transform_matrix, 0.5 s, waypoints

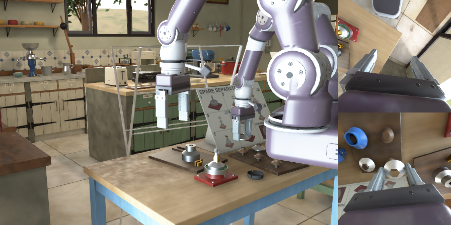R 403 -388 937, 0 0 -100, 33 94 0, 57. L 381 162 1111, 0 0 -100, 0 100 0, 94. Base. Camera -114 940 1315, 54 -82 -20, -84 -55 -1
right matrix: -0.944 0.329 0.000 0.403 0.329 0.944 0.003 -0.388 0.000 0.003 -1.000 0.937; gripper: 0.057
left matrix: -1.000 0.000 -0.002 0.381 0.000 1.000 0.001 0.162 0.002 0.001 -1.000 1.111; gripper: 0.094
base: 0.000 0.000 0.000

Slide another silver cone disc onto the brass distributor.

right matrix: -0.957 0.291 -0.004 0.400 0.291 0.957 0.007 -0.278 0.006 0.005 -1.000 0.969; gripper: 0.047
left matrix: -1.000 0.000 -0.001 0.381 0.000 1.000 0.000 0.163 0.001 0.000 -1.000 1.111
